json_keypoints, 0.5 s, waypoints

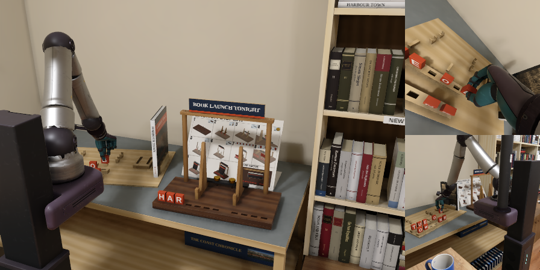R 523 186 97, 1 -1 -100, 97 24 1, 11, tips 15 33 124, 23 59 125, 7 59 125, -10 40 61, -21 40 55. Base. Camera -788 -826 802, 86 35 -36, 38 -93 -1
{"arm": {"points": [522.2, 186.8, 217.0, 508.5, 181.9, 97.0, 538.3, 189.2, 97.2], "thumb": [15.5, 33.4, 124.1], "index": [23.5, 59.1, 125.2], "middle": [6.9, 59.0, 125.1], "ring": [-9.8, 40.0, 61.2], "little": [-20.9, 39.9, 55.2]}, "base": [0.0, 0.0, 0.000]}

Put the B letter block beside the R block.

{"arm": {"points": [476.3, 62.0, 239.7, 466.6, 59.9, 119.7, 486.0, 64.8, 119.7], "thumb": [16.6, 52.5, 117.1], "index": [21.7, 48.5, 121.3], "middle": [6.1, 49.3, 120.9], "ring": [-9.8, 40.9, 57.6], "little": [-21.1, 40.6, 52.7]}, "base": [0.2, -0.1, 0.001]}
